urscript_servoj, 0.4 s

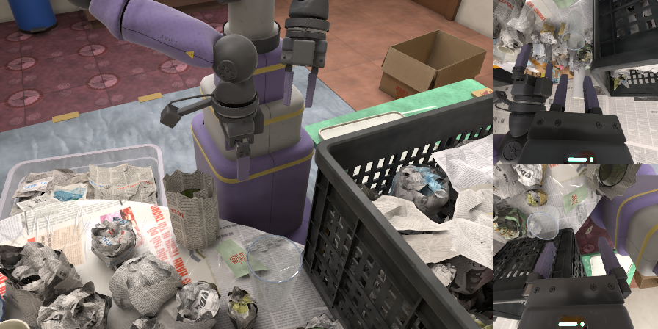R joints 24 40 -61 96 37 -73 -31, 270 -154 288, 0 0 -100, -99 14 0, 68. L joints 29 25 -82 115 4 -73 51, 258 -37 364, 41 -29 -87, 57 82 0, 24. Torso joints 355. Camera 717 -340 721, -67 31 -68, 41 91 0
servoj([0.4266, 0.6912, -1.0681, 1.6772, 0.6411, -1.2793, -0.5484]) # right
rq_move(0) # right
servoj([0.5125, 0.4282, -1.4241, 2.0013, 0.0767, -1.2804, 0.8892]) # left
rq_move(165) # left
set_torso([0.355])

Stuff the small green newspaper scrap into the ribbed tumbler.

servoj([0.4732, 0.6541, -1.1549, 1.5641, 0.6562, -1.1921, -0.8386]) # right
servoj([0.5124, 0.4278, -1.4239, 2.0009, 0.0768, -1.2813, 0.8894]) # left
